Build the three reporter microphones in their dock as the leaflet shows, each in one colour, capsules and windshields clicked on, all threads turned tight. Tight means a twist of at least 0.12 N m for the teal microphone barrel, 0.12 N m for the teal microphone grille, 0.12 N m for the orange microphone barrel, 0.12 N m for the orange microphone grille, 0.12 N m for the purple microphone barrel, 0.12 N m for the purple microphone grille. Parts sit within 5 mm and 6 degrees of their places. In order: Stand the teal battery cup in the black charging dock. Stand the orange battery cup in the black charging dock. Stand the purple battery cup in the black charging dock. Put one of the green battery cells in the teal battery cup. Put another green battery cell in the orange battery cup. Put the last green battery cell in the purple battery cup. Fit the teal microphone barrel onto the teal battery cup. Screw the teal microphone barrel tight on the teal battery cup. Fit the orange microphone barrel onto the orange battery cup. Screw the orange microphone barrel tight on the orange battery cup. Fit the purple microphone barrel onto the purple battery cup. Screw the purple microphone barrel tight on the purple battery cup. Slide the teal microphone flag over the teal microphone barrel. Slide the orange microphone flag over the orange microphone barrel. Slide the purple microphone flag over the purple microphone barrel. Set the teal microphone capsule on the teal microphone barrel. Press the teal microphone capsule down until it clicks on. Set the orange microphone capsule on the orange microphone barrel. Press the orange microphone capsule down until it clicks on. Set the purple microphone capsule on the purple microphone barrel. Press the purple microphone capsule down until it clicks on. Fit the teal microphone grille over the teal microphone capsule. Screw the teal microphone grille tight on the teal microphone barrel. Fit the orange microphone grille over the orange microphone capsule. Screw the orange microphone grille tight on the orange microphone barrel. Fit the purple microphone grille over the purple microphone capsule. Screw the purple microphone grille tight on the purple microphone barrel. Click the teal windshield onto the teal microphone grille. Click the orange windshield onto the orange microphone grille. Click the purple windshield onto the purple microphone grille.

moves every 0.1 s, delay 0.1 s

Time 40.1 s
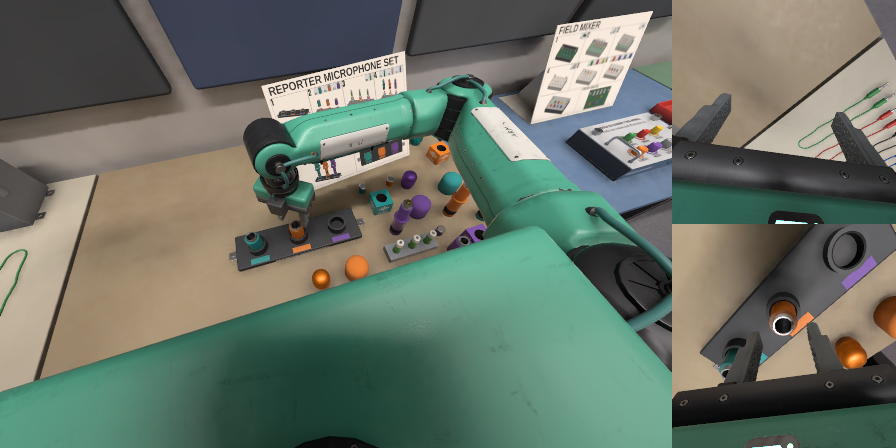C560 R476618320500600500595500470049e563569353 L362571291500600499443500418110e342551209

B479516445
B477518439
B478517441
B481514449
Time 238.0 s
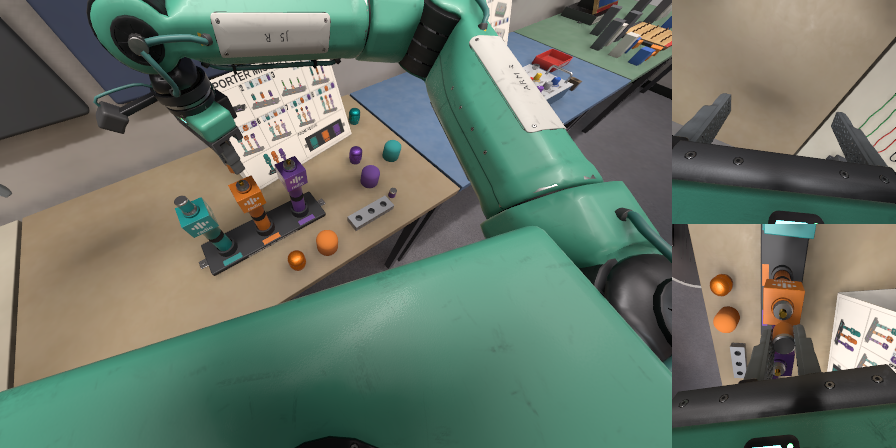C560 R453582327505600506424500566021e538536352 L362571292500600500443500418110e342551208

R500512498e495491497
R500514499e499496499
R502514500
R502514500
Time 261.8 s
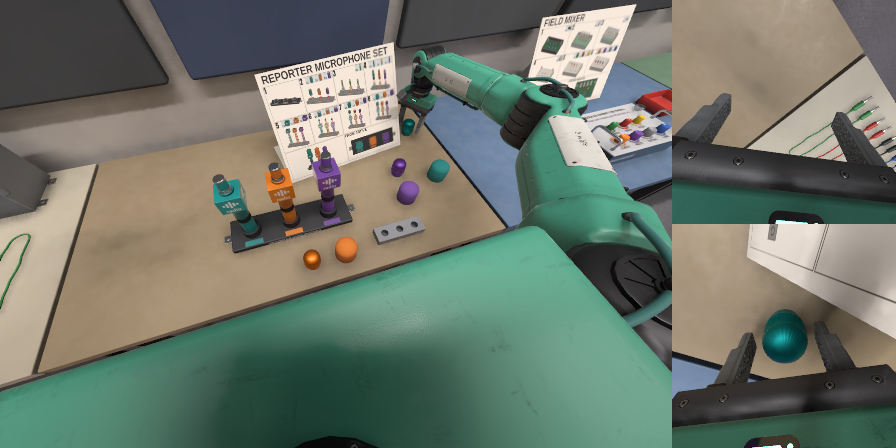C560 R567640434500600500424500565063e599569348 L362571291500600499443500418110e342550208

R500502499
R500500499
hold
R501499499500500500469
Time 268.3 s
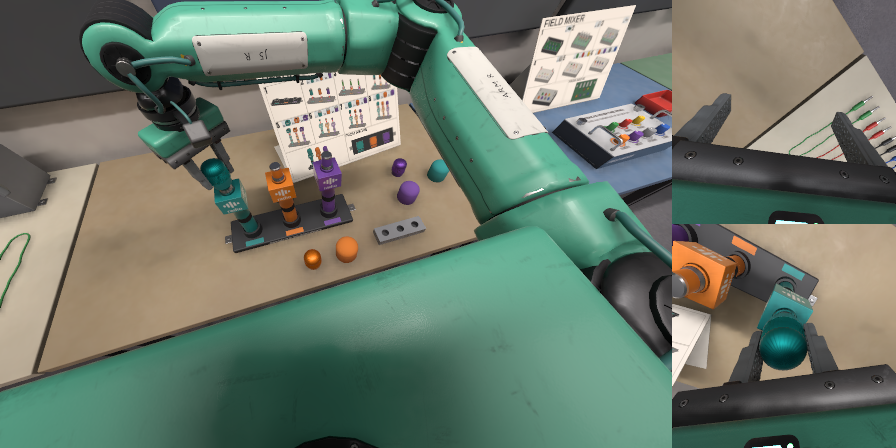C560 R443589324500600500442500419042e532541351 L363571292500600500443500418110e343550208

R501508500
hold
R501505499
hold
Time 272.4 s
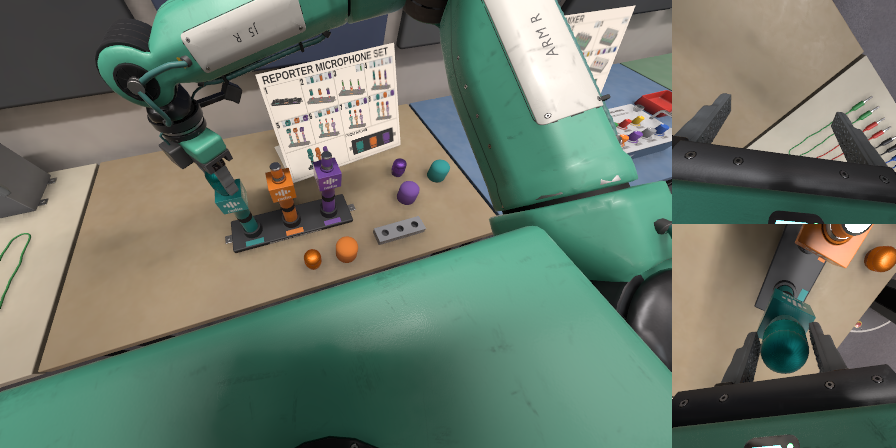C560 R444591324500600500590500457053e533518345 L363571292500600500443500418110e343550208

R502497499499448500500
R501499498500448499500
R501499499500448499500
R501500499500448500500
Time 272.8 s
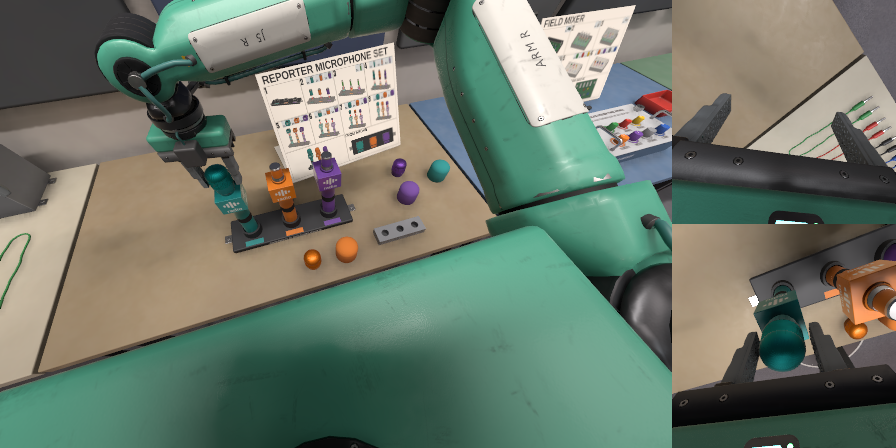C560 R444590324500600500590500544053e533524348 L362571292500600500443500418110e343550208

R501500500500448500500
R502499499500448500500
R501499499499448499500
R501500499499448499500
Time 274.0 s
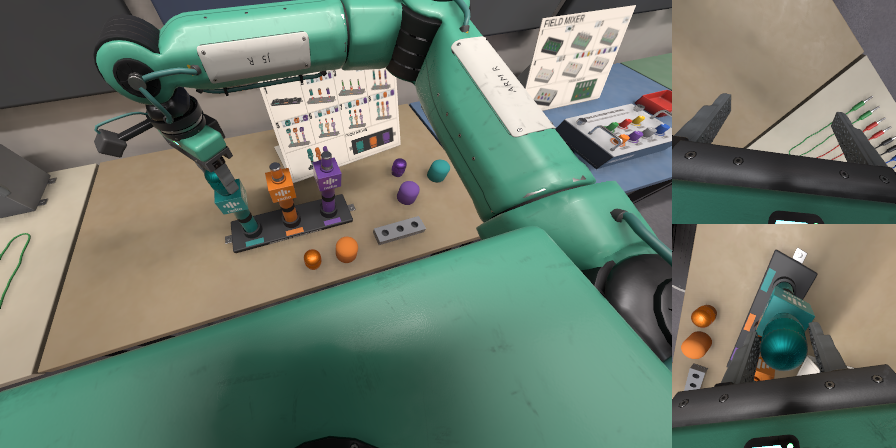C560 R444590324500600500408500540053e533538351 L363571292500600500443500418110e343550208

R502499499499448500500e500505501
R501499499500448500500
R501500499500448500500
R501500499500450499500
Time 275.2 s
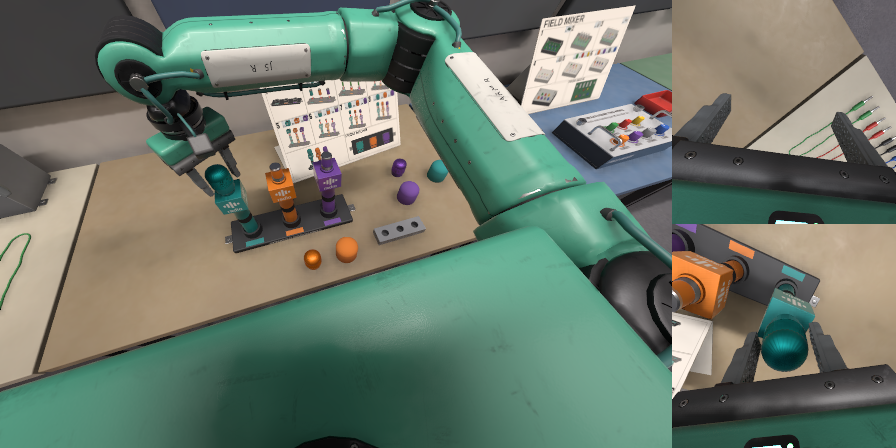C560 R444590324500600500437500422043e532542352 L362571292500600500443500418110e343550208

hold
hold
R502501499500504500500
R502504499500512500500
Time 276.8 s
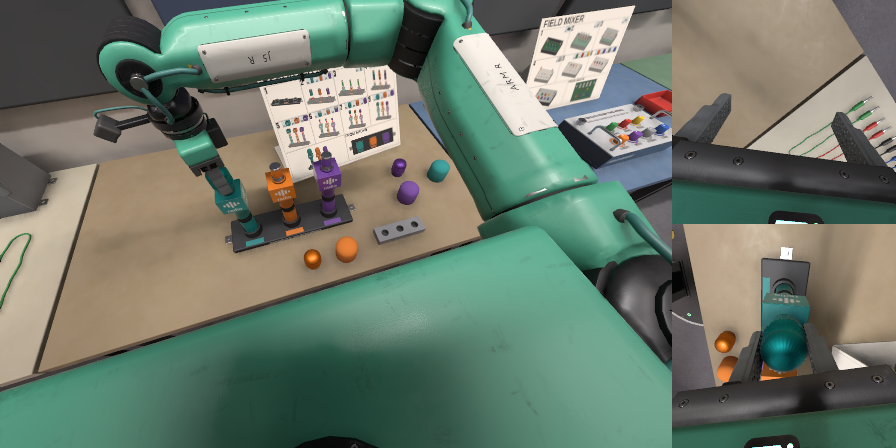C560 R444590324500600499463500593043e533534351 L362571292500600500443500418110e342550209

R502505501501551500500
R502505501501551500500
R502505500501551500500
R502505500501552500500
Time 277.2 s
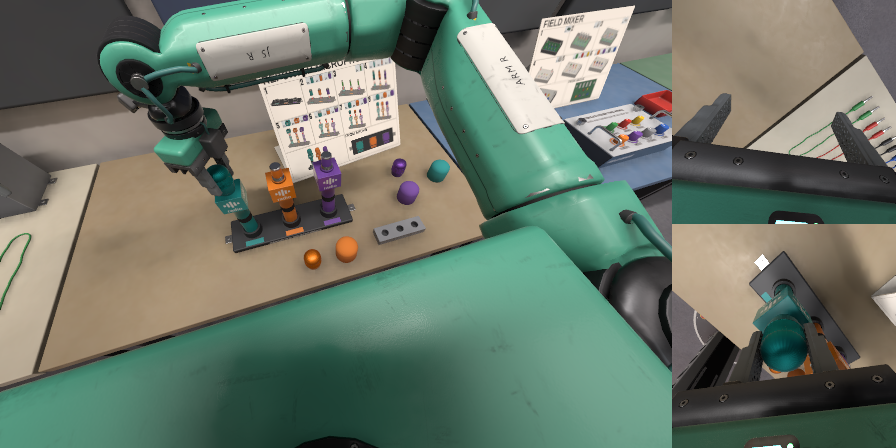C560 R444590324499600499547501588043e534531350 L362571292500600500443500418110e342550209

R502505501501552500500e498488496
R502505501501551500500e498488496
R502505500501551499500
R502505501501551499500
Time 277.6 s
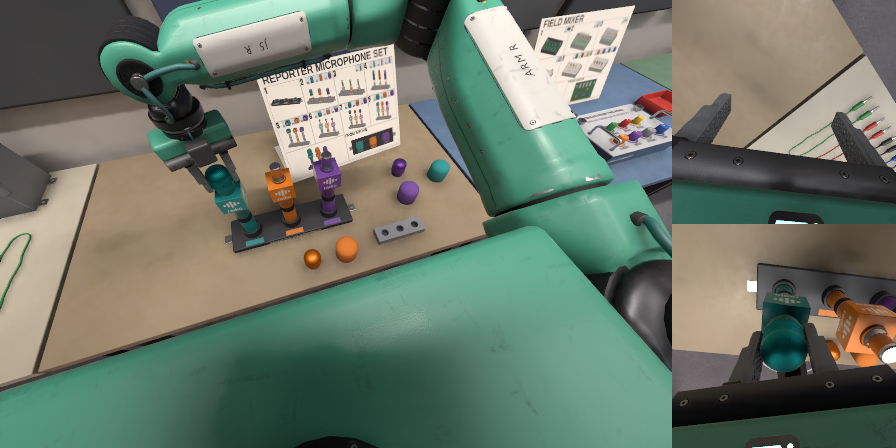C560 R444591324500600499595501531043e533526349 L362571292500600500443500418110e342550209

R502505501501551500500
R503504500501551500500
R502504500501552499500
R502504501501552499500
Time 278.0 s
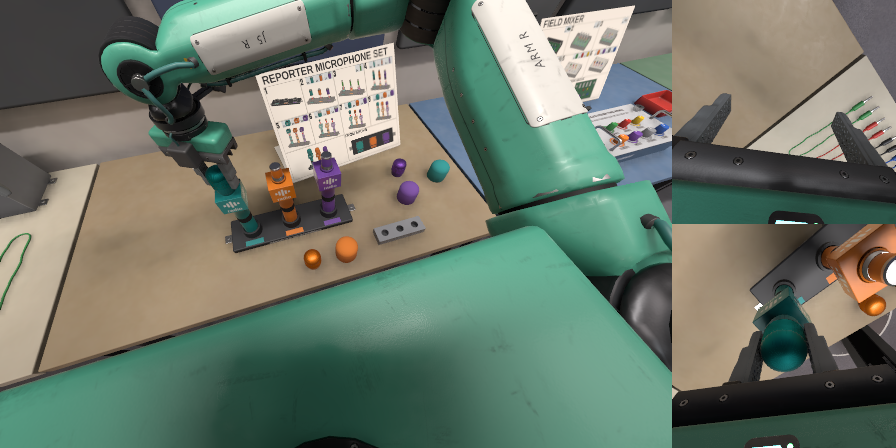C560 R444591324500600499590500456043e533521347 L362571292500600500443500418110e342550209

R502504501501544500500
R502504500501531500500
R502504500501518500510
hold
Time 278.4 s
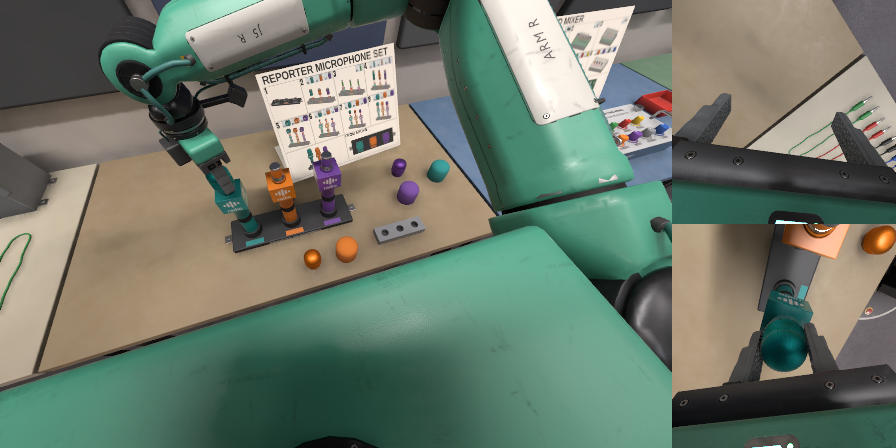C560 R444592324500600499565500424053e533517345 L362571292500600500443500418110e342550208

hold
hold
R502498499500489500500
R501499499500468499500
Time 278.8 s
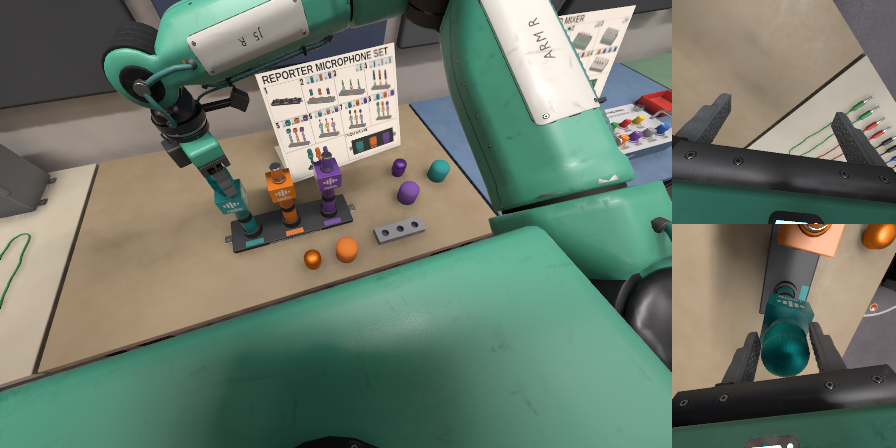C560 R444592324500600500575500434053e533518345 L363571292500600500443500418110e343550208

R501499500500453499500
R501499499500448500500
R502499499500448500500
R502499499500448500500
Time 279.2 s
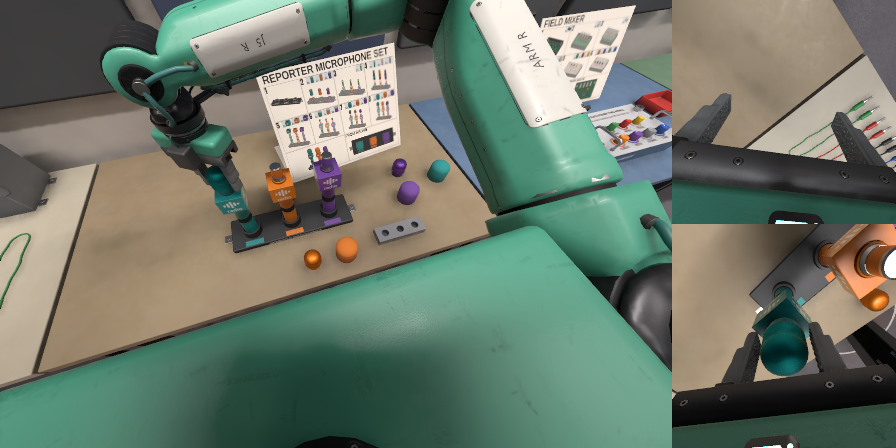C560 R444592324500600500600500506053e533524348 L363571292500600500443500418110e343550208

R501499499500448500500
R501499499500448499500
R501499499499448500500e498509502
R501499499499448500500
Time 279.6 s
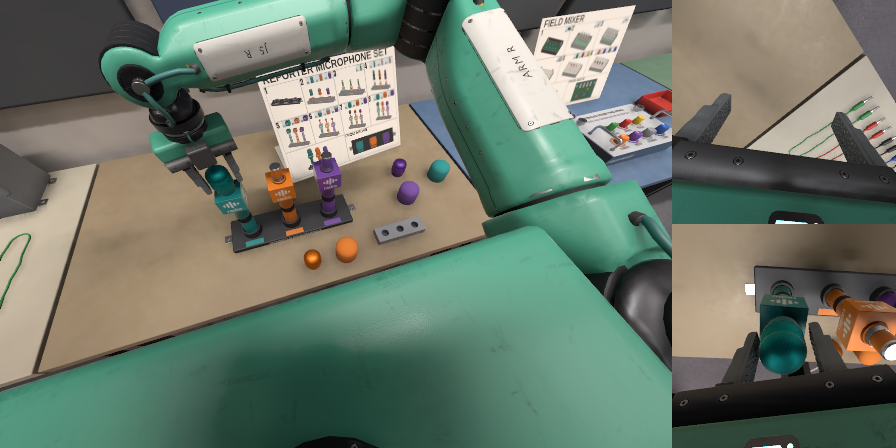C560 R444591324500600500573500568053e534528349 L362571292500600500443500418110e343550208

R501499499500448500500
R501499499500448500500
R502499499500448500500
R502498500500448500500
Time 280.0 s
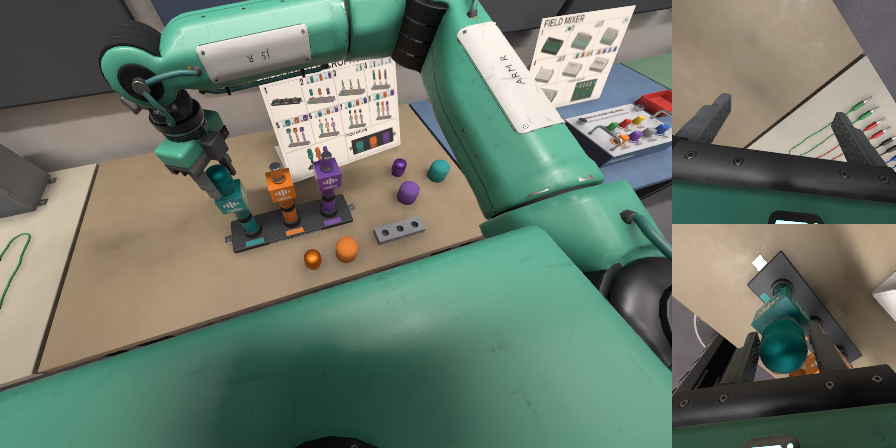C560 R444591324500600500493500600053e534533350 L363571292500600500443500418110e343550208

R502499499500448499500
R501499499499448499500
R501499499499448500500
R501499499500448500500
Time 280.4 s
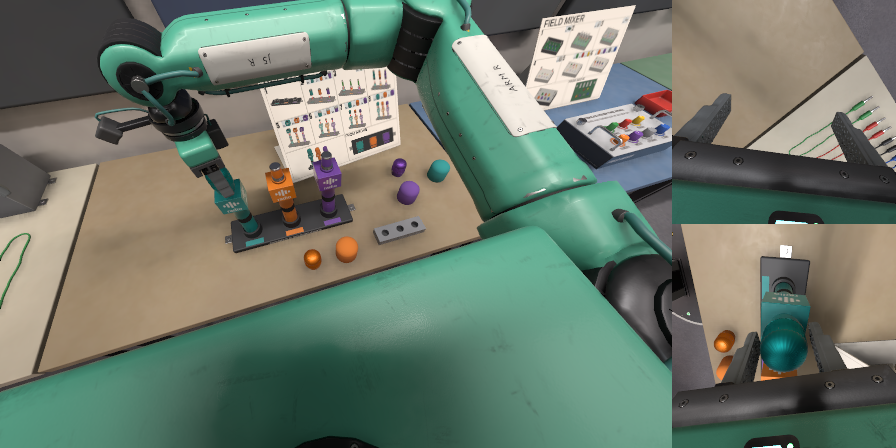C560 R444591324500600500431500572053e533537351 L363571292500600500443500418110e343550208

R501499499500448500500
R501499499500448499500e497505500
R501499499499448499500
R501498499499448500500
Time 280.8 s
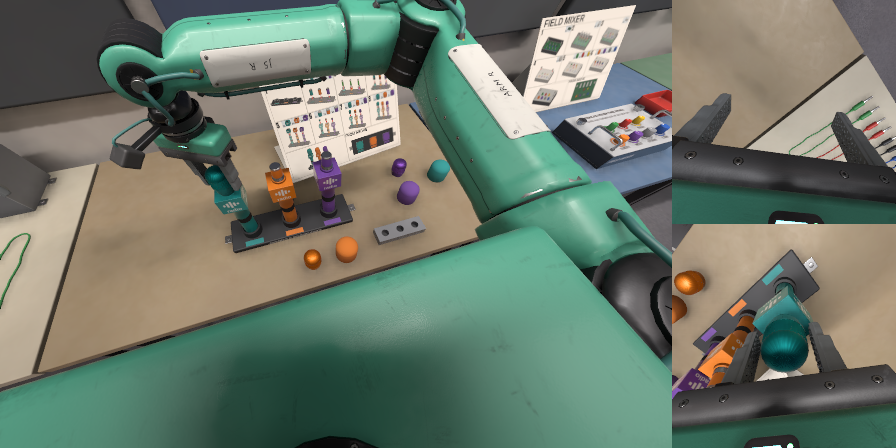C560 R444591324500600500400500492053e533539351 L363571292500600500443500418110e343550208

R502499499499448500500
R502499500500448500500
R501499499500455500500
R501499499500469500500
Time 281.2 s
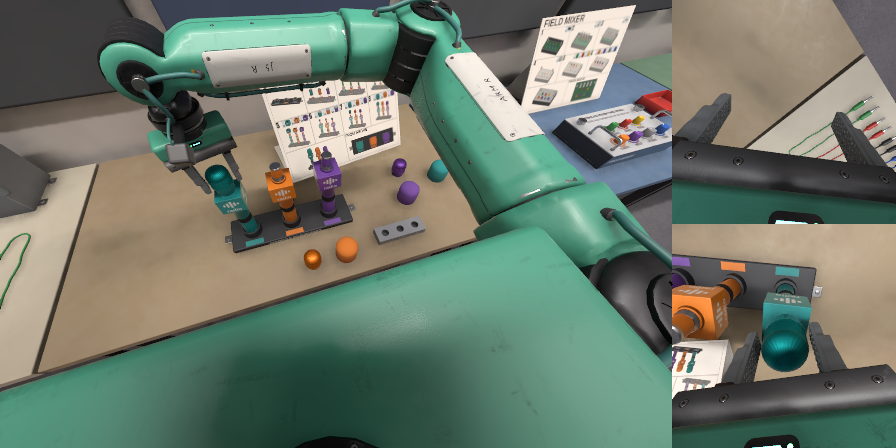C560 R444590324500600500426500433053e533543352 L362571292500600500443500418110e343550208

R501499499500483500500
R502499499500493500500
hold
hold
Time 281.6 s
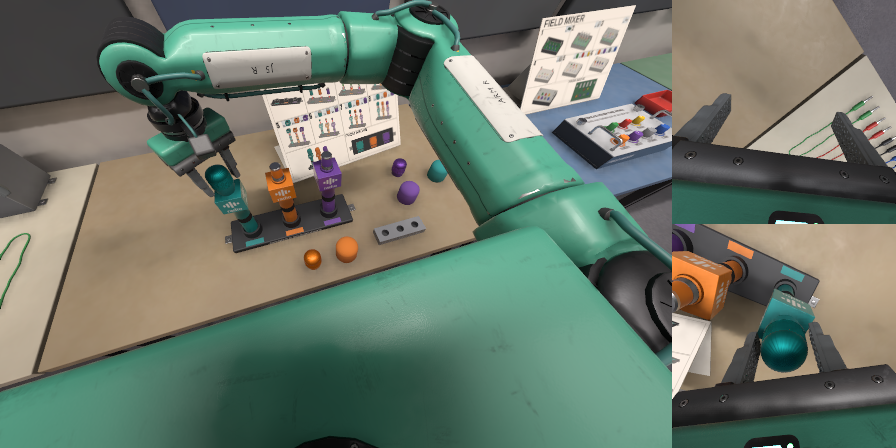C560 R444590324500600500437500422053e533543352 L363571292500600500443500418110e343550208

R501499500
R501499500500500500480
hold
hold
hold
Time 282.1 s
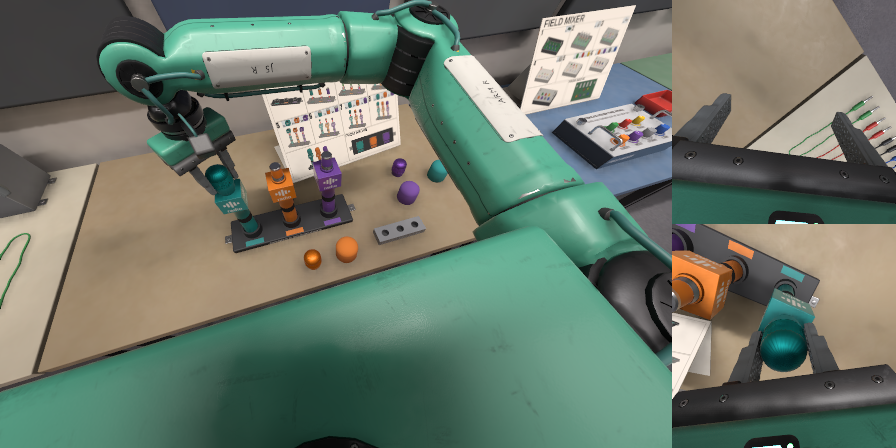C560 R444590324500600500437500422043e533543352 L363571292500600500443500418110e343550208

R501501499500505500500
R501504499500512500500
R502505499500524500500
R502506500500539500500
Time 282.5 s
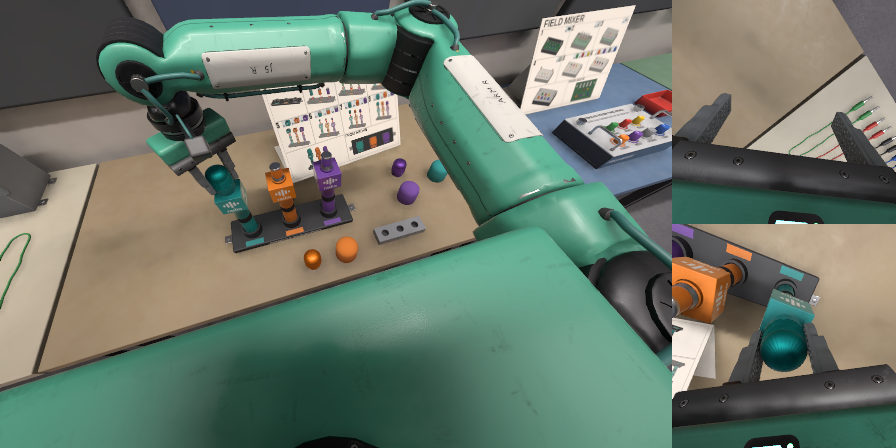C560 R444590324500600500424500436043e532543352 L362571292500600500443500418110e342550208

R502506500500548500500e499495499
R501506500501550500500
R502506500501551500500
R502506500501551501500
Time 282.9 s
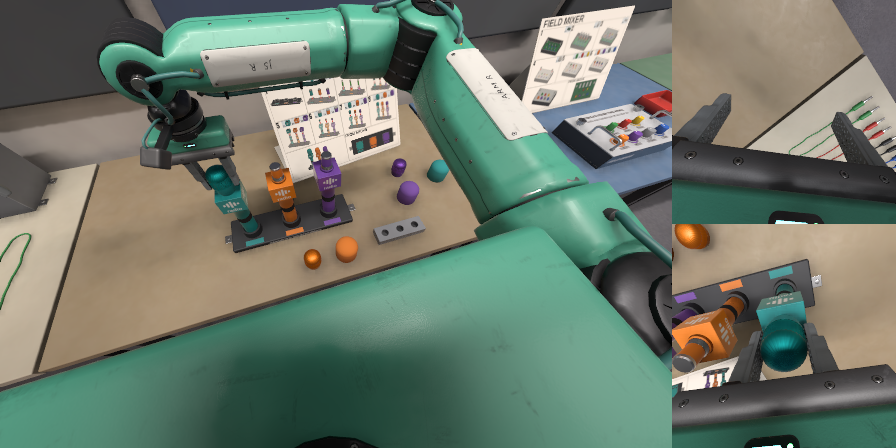C560 R444591324500600499400500504043e533540352 L362571292500600500443500418110e342550209

R502505500501551500500
R502505500501552500500
R502505500502552500500
R502505500502551500500
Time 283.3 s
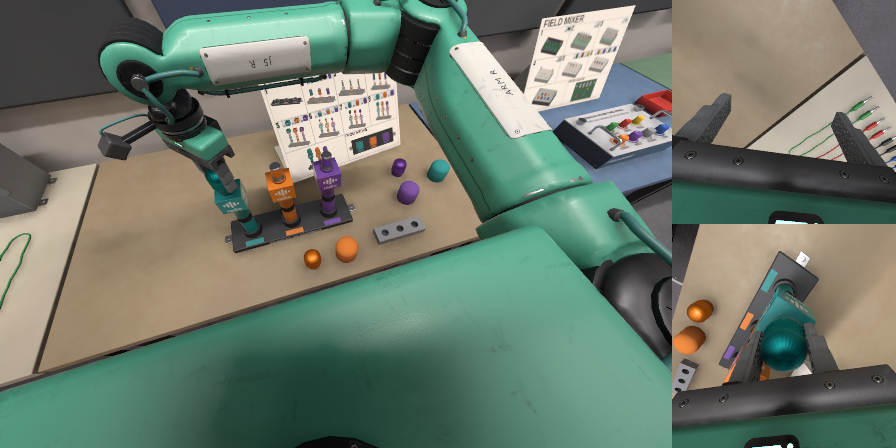C560 R444591324500600499424500565043e533537351 L362571292500600500443500418110e342550209

R502505501501551500500
R502505501501551500500
R502505500501551500500
R502505500502551499500
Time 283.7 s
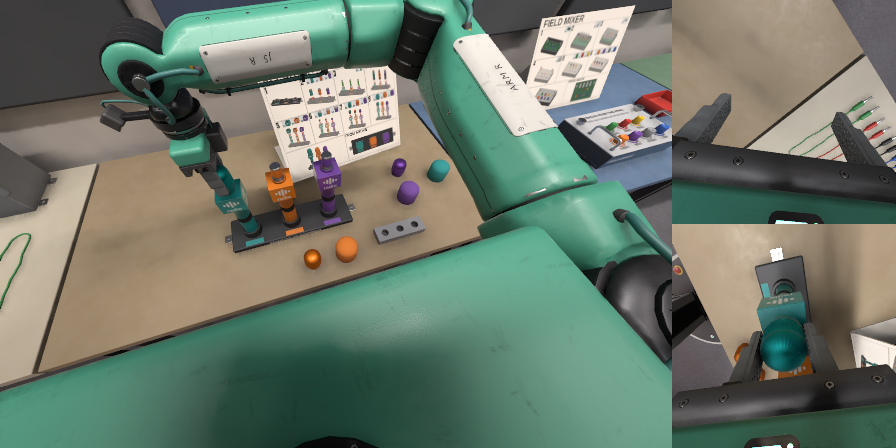C560 R444591324499600499491501600043e534534351 L362571292500600500443500418110e342550209

R502505501502552499500
R503505501501552500500
R503505501501551500500e499489497
R502505500501551499500
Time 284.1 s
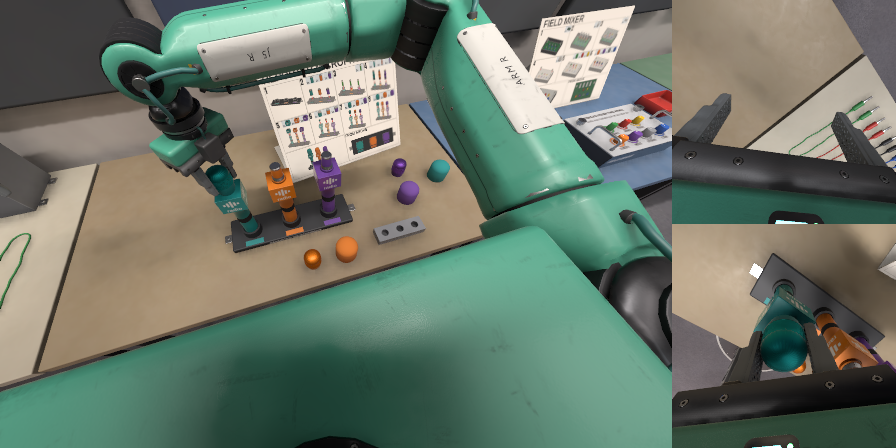C560 R444591324499600499563501578043e534530350 L362571292500600500443500418110e342550209

R502505500501551499500
R502505501501551499500
R503505501501552499500
R503504500501552499500
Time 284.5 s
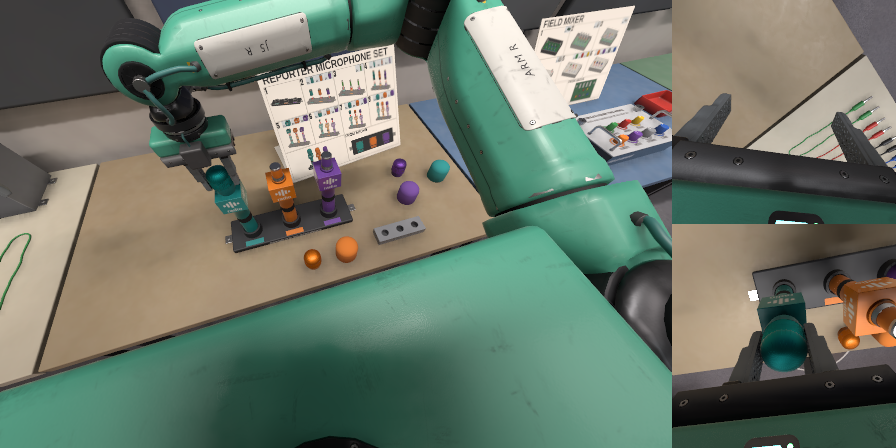C560 R444591324499600499599501512043e534525349 L362571292500600500443500418110e342550209

R502504500501551499500
R502504501501551499500
R502504501501544499500
R502504501501531499500
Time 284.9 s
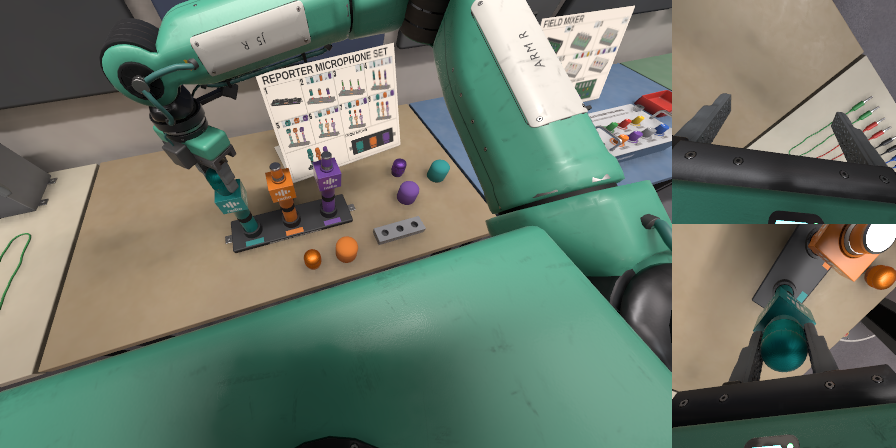C560 R444591324499600499577500436043e533520347 L362571292500600500443500418110e342550209

R502504500501518499510
hold
R502503500
hold
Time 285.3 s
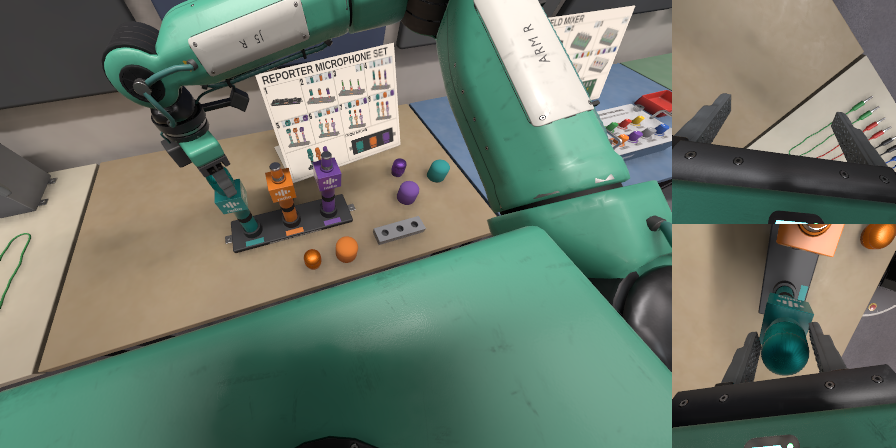C560 R444592324500600499565499424053e533519346 L362571292500600499443500418110e343550208

R502498499501489500500
R501499499500468500500
R501499499500453500500
R501499499500448500500
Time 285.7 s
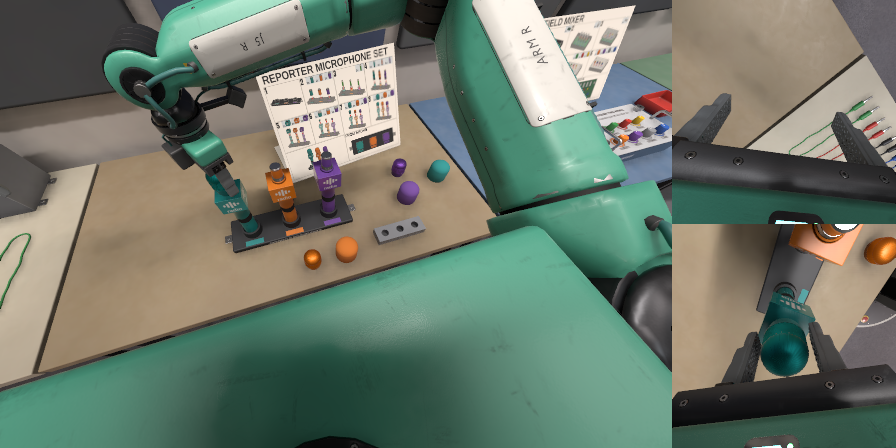C560 R444592324500600500586500449053e533522347 L363571292500600500443500418110e343550208

R502499499500448499500
R501499499500448499500
R501499499499448500500
R501499499499448500500
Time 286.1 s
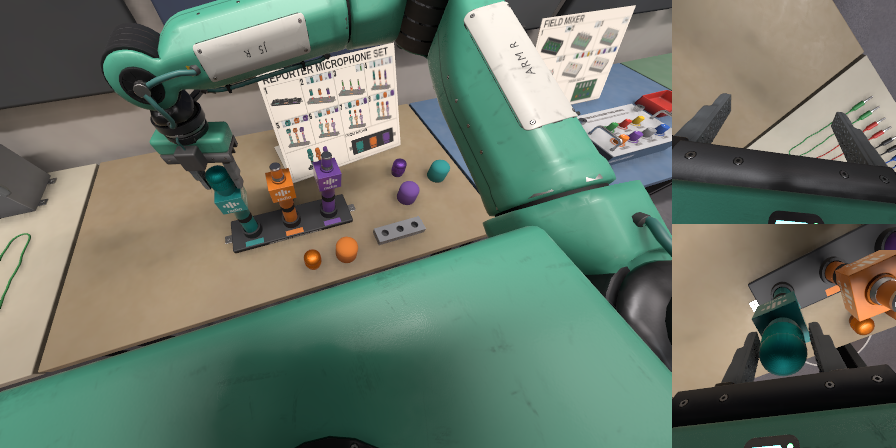C560 R444592324500600500597500525053e533528349 L362571292500600500443500418110e343550208

R502499500500448500500
R501499499500448500500
R502499499500448500500e497508501
R501499499500448500500
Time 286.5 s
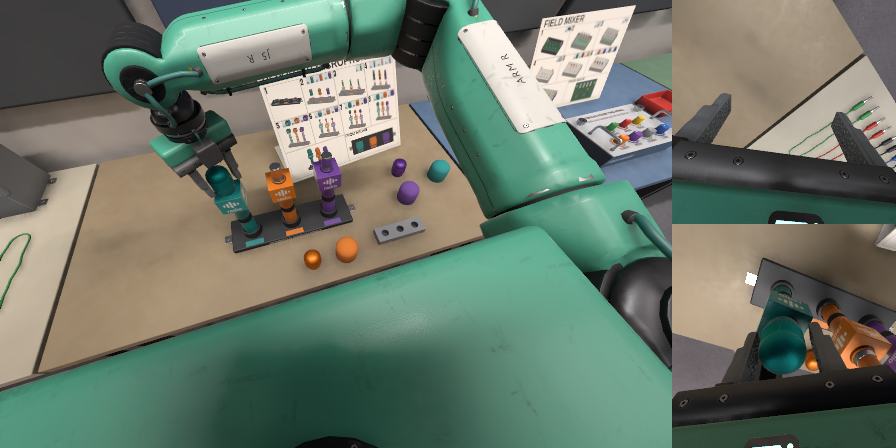C560 R444592324500600500541500591053e533532350 L362571292500600500443500418110e343550208

R501498499499448500500
R502499499499448499500
R502499500500448499500
R501499499500448500500
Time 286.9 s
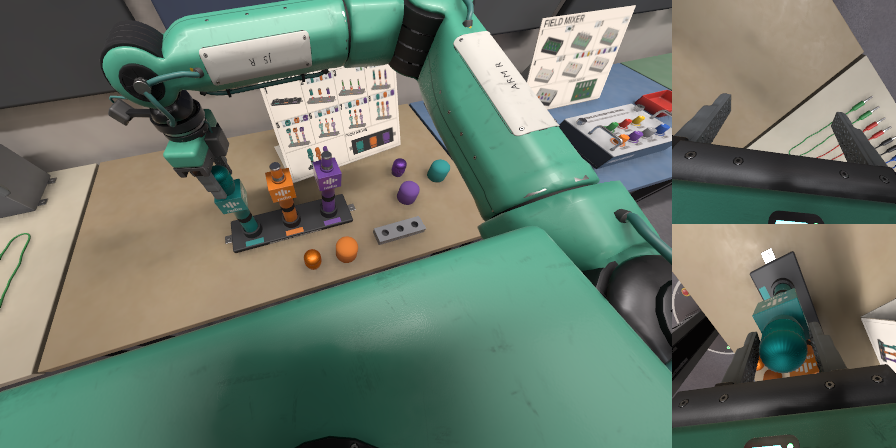C560 R444591324500600500473500596053e533536351 L363571292500600500443500418110e343550208

R501499498499448500500
R501499499499448500500
R501499500500448500500e498503500
R501499499500448500500
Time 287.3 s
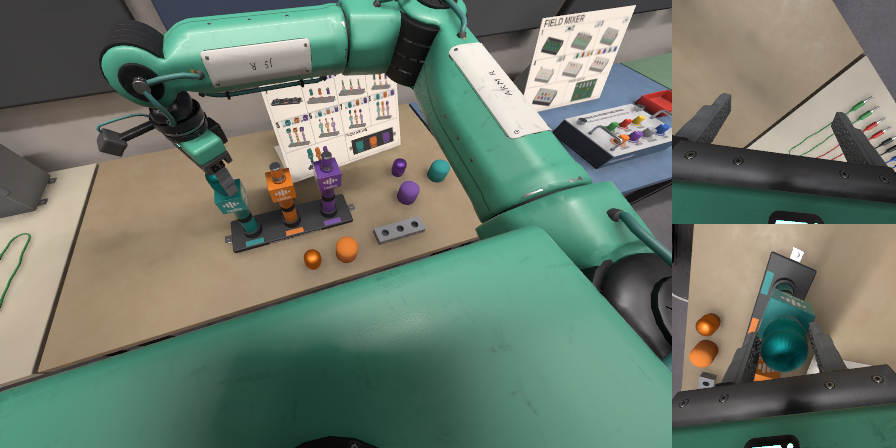C560 R444591324500600500413500549053e533539351 L363571292500600500443500418110e343550208

R502498499500448500500
R502499499499448499500
R501499499500448499500
R501499499500448500500
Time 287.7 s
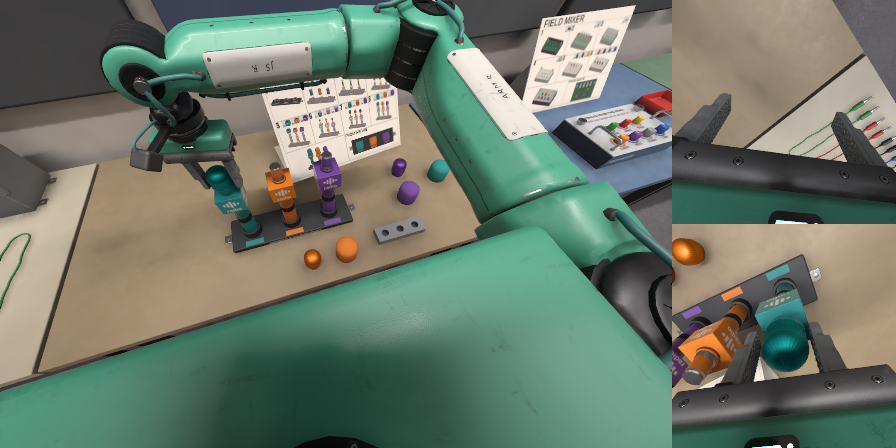C560 R444591324500600500404500472053e533541352 L362571292500600500443500418110e343550208

R501499499499455500500
R501499499499469500500
R501499499500483500500
R502499499501493500500
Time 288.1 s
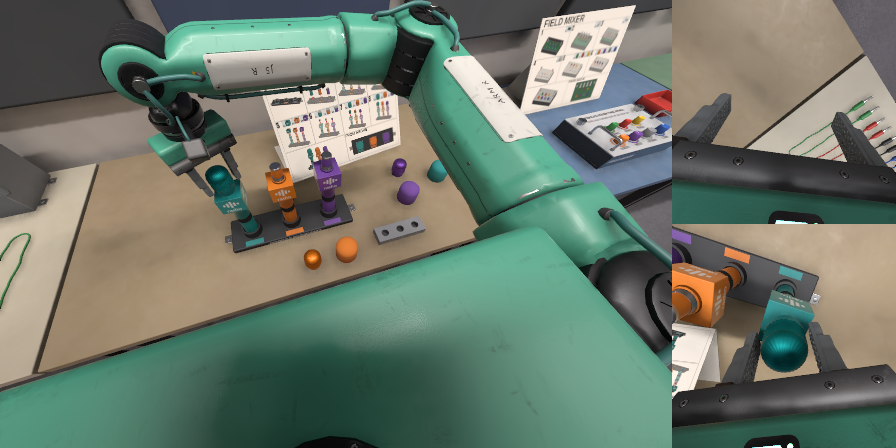C560 R444591324500600500436500423053e532543352 L362571292500600500443500418110e343550208

hold
hold
R501499500
R501499500500500500480
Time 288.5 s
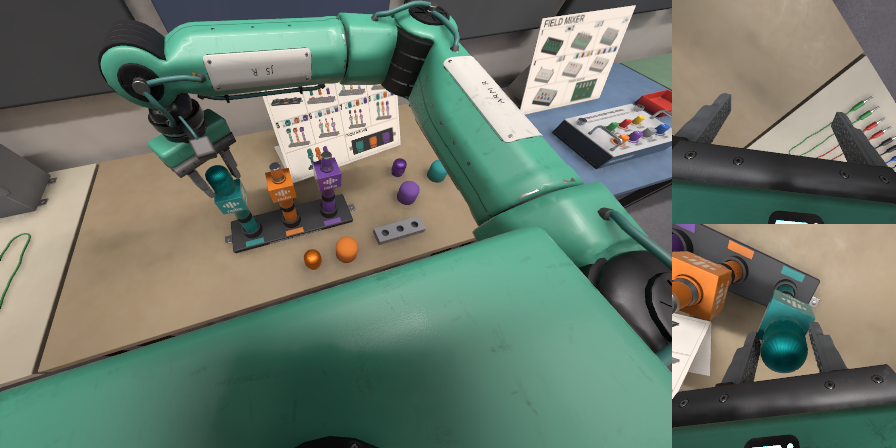C560 R444591324500600500437500422053e532543352 L363571292500600500443500418110e343550208

hold
hold
hold
R502501499500505500500
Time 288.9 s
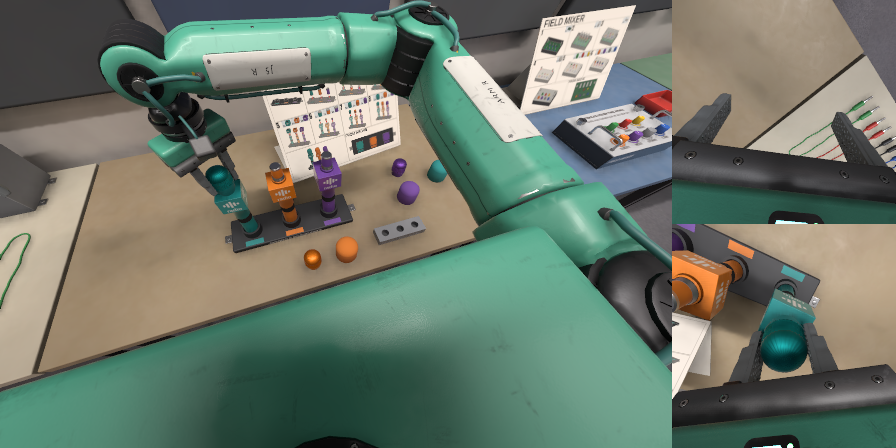C560 R444591324500600500437500422042e532543352 L363571292500600500443500418110e343550208

R502504499500512500500
R501505499500524500500
R501506500500538500500
R501506500500546500500
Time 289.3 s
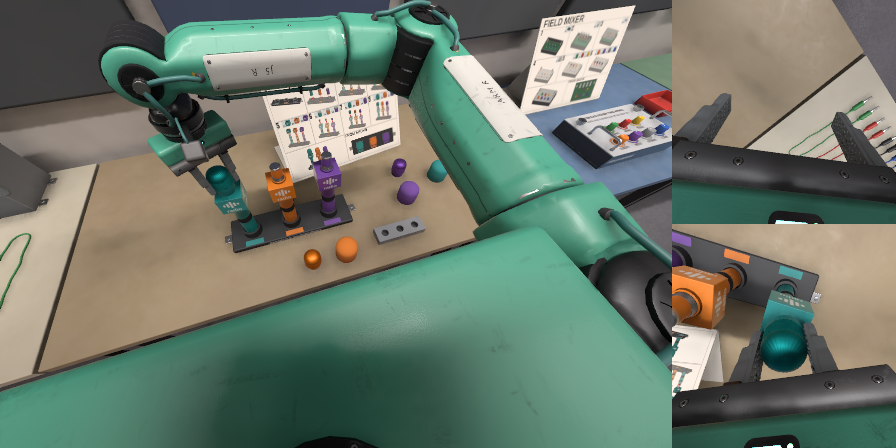C560 R444591324500600500419500442042e532543352 L362571292500600500443500418110e342550208

R502507500501549501500
R502507500501550501500
R502507500501550500500
R502508500501550500500
